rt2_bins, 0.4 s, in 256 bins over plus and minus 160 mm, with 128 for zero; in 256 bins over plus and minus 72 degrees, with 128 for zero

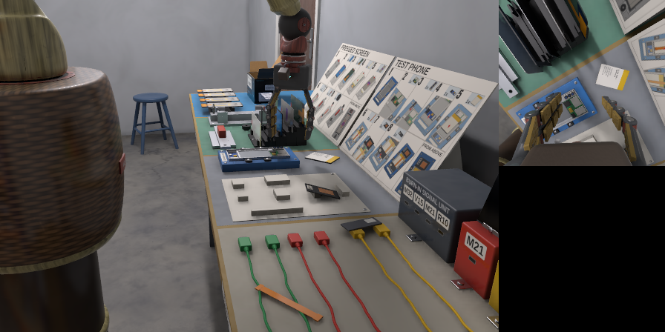R 607 244 881, -1 0 -100, 91 -41 -1, 85. Camera 377 -912 1217, 10 93 -35, 99 -10 0

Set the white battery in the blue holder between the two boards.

0 188 130 116 128 128 103 70
